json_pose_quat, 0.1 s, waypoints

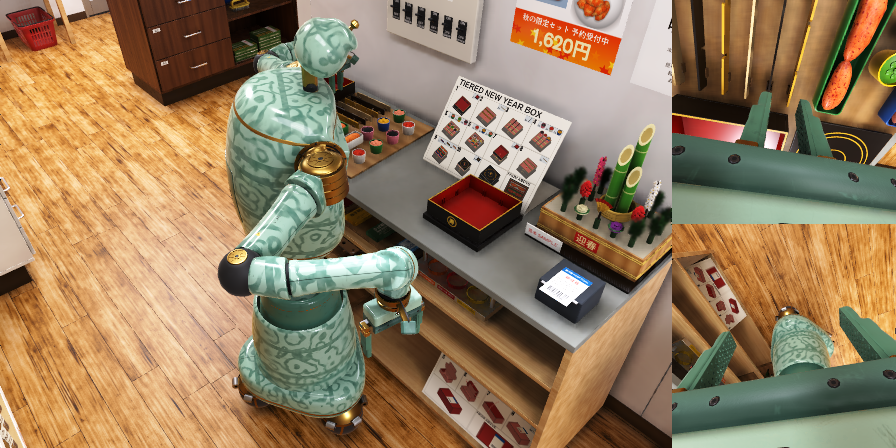R 165 -548 159, 1 0 -100, -94 -34 -1, 110. L 247 672 124, 0 0 -100, -83 -55 1, 27. Base. Camera -38 -1273 1112, 10 76 -65, 99 -16 -4
{"right": {"position": [0.165, -0.548, 0.159], "rotation": [0.004, -0.818, 0.575, -0.004], "gripper": 0.110}, "left": {"position": [0.247, 0.672, 0.124], "rotation": [0.003, 0.881, -0.474, -0.001], "gripper": 0.027}, "base": [0.000, 0.000, 0.000]}

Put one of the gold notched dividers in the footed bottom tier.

{"right": {"position": [0.166, -0.547, 0.159]}, "left": {"position": [0.244, 0.657, 0.089], "rotation": [0.002, 0.883, -0.469, 0.000], "gripper": 0.019}, "base": [0.000, 0.000, -0.001]}
